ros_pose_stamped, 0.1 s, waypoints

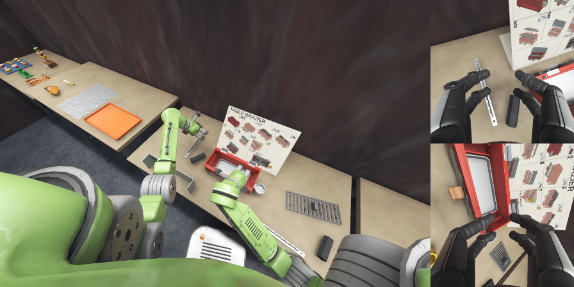R 387 -54 188, 63 -25 -74, 66 -34 67, 25, tips 18 -20 147, 18 20 147, -18 20 147, -18 -21 147. L 633 194 160, 44 -38 -82, -65 -76 1, 43, tips 19 30 146, 18 -29 147, -18 -29 147, -18 29 147. Base. Camera 104 14 815, 57 11 -81, 18 -98 0
right_pose: {position: {x: 0.3872, y: -0.0540, z: 0.1883}, orientation: {x: 0.791, y: 0.494, z: 0.214, w: 0.292}}
right_gripper: {position: 0.0247}
right_thumb: {thumb_x: 0.0185, thumb_y: -0.0202, thumb_z: 0.1468}
right_index: {index_x: 0.0184, index_y: 0.0205, index_z: 0.1469}
right_middle: {middle_x: -0.0184, middle_y: 0.0204, middle_z: 0.1467}
right_ring: {ring_x: -0.0184, ring_y: -0.0206, ring_z: 0.1470}
left_pose: {position: {x: 0.6325, y: 0.1936, z: 0.1603}, orientation: {x: 0.895, y: -0.328, z: 0.283, w: 0.107}}
left_gripper: {position: 0.0429}
left_thumb: {thumb_x: 0.0188, thumb_y: 0.0296, thumb_z: 0.1462}
left_index: {index_x: 0.0184, index_y: -0.0293, index_z: 0.1468}
left_middle: {middle_x: -0.0184, middle_y: -0.0293, middle_z: 0.1470}
left_ring: {ring_x: -0.0184, ring_y: 0.0294, ring_z: 0.1468}
base: {forward: 0.0000, left: 0.0000, turn_left: 0.000}

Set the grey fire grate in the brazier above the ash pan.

right_pose: {position: {x: 0.4341, y: -0.1115, z: 0.1672}, orientation: {x: 0.847, y: 0.425, z: 0.199, w: 0.250}}
right_gripper: {position: 0.0256}
right_thumb: {thumb_x: 0.0185, thumb_y: -0.0206, thumb_z: 0.1468}
right_middle: {middle_x: -0.0184, middle_y: 0.0207, middle_z: 0.1466}
right_ring: {ring_x: -0.0184, ring_y: -0.0207, ring_z: 0.1470}
left_pose: {position: {x: 0.6326, y: 0.1932, z: 0.1603}, orientation: {x: 0.894, y: -0.334, z: 0.278, w: 0.108}}
left_gripper: {position: 0.0426}
left_thumb: {thumb_x: 0.0188, thumb_y: 0.0297, thumb_z: 0.1462}
left_index: {index_x: 0.0184, index_y: -0.0292, index_z: 0.1469}
left_middle: {middle_x: -0.0184, middle_y: -0.0292, middle_z: 0.1470}
left_ring: {ring_x: -0.0184, ring_y: 0.0293, ring_z: 0.1469}
base: {forward: 0.0009, left: 0.0002, turn_left: 0.000}
